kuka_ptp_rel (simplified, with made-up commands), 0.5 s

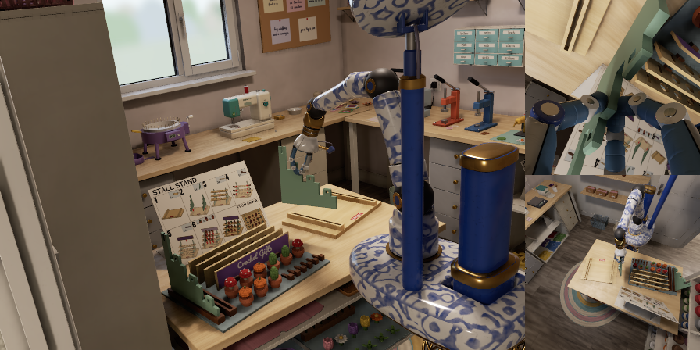R joints 19 20 17 96 10 51 -112, 571 16 1060, 25 21 -94, -25 96 15, 3, tips 0 -13 146, 7 6 143, -4 6 145. Torso joints 536. Base. Camera -789 1047 1661, 79 -51 -33, -57 -82 -10

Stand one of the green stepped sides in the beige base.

PTP_REL {A1 5.29, A2 16.01, A3 -1.23, A4 -15.53, A5 0.46, A6 5.45, A7 -6.86}
GRIP(23.3)
